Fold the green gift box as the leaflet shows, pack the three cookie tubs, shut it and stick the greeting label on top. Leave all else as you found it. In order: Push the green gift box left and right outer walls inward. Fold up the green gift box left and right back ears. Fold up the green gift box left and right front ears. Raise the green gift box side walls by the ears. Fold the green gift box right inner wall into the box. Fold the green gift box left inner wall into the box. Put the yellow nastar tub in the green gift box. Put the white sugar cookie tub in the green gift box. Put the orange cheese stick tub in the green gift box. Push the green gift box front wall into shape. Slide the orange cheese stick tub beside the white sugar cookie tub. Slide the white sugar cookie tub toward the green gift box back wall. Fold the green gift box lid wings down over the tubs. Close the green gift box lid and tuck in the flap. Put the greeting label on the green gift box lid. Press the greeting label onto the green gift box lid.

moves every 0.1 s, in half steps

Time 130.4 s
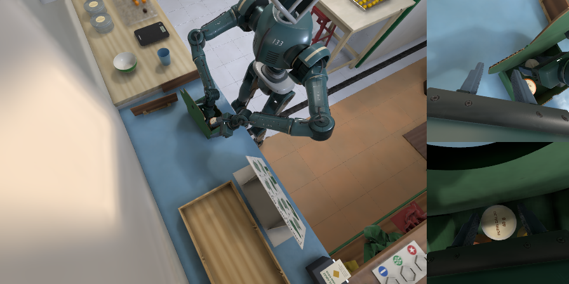C568 R479770394465591476444500583069e478696474 L498738361434575504507500600050e601673335

R491408525498498504494e475440533
R475428548495496507500
R459450569492494509492
R448462580489494510500
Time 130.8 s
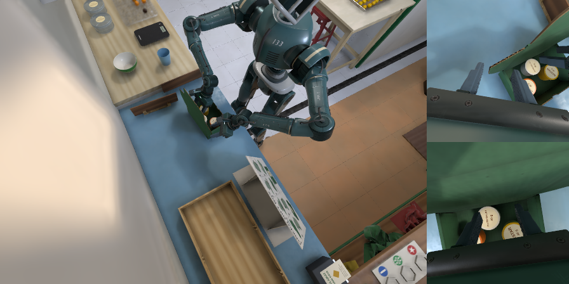C568 R474755403462588472442501581059e471686486 L498738361434575504507500600050e601673335

R448466580490492513495
R448466580490492513500e488474608
R448466578490492513496
R449464572491488511500
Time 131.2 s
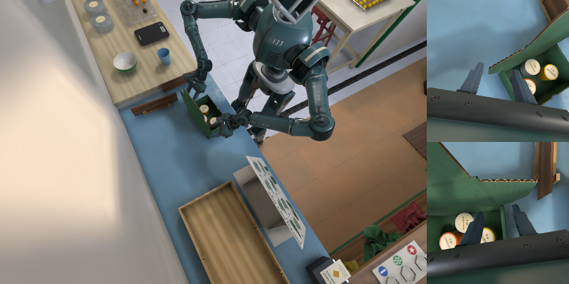C568 R463747420456581463437501578050e468681509 L498738361433575504507500600050e601673335

R451464557489480510500
R462470527492462508500
R477478497496442505500e513476554
R484480476497432503500e508466527
